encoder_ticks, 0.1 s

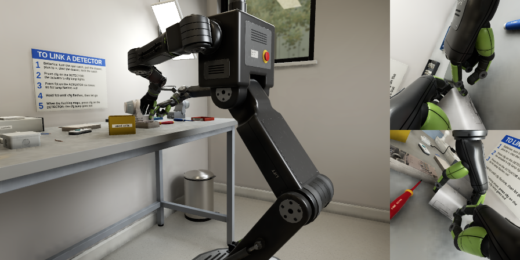R joints 58 32 -57 55 107 -56 -65, 620 -165 862, 12 25 -96, 41 87 28, 0, tips 33 78 95, 29 106 122, 6 40 64, -10 37 59, -22 38 55. L joints 81 -2 -97 59 49 -59 45, 619 -71 888, 11 21 -97, -90 43 -1, 75, tips 15 -3 124, 21 -92 126, 4 -93 125, -13 -93 122, -28 -99 105. Torso joints 427. Base. Camera -521 903 988, 64 -76 -12, -77 -64 -1
2712,2417,1401,2678,3265,1415,1307,0,33,78,95,29,106,122,6,40,64,-10,37,59,-22,38,55,2973,2028,942,2717,2611,1375,2559,75,15,-3,124,21,-92,126,4,-93,125,-13,-93,122,-28,-99,105,427,0,0,2048

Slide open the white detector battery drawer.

2727,2400,1407,2640,3270,1401,1290,0,33,78,94,30,117,117,6,40,64,-10,37,58,-22,38,55,2966,2027,939,2715,2611,1381,2560,60,20,-49,116,21,-65,124,5,-79,124,-13,-86,122,-27,-97,106,427,0,0,2048
